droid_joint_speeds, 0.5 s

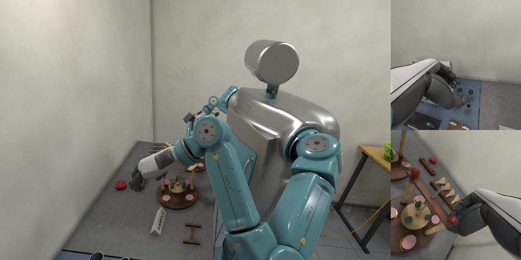R joints -47 12 78 122 77 -78 -36, 94 -550 203, 0 0 -100, 98 -17 0, 13, tips 15 32 124, 21 60 126, 4 59 126. L joints 61 35 -34 128 49 -104 83, 460 131 428, 11 -46 -88, -97 -24 0, 31, tips 15 -23 125, 22 -69 125, 4 -70 125. Torso joints 416. Base. Camera 498 553 784, -31 -84 -44, -95 31 7

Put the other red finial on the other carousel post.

[0.00, 0.00, 0.00, 0.00, 0.00, 0.00, 0.00, 0.80, -0.001, -0.015, 0.003, 0.000, 0.013, 0.003, 0.000, 0.009, 0.002, 0.00, 0.00, 0.00, 0.00, 0.00, 0.00, 0.00, 0.67, 0.000, 0.000, 0.000, 0.000, 0.000, 0.000, 0.000, 0.000, 0.000, 0.000, 0.000, 0.000, 0.000]
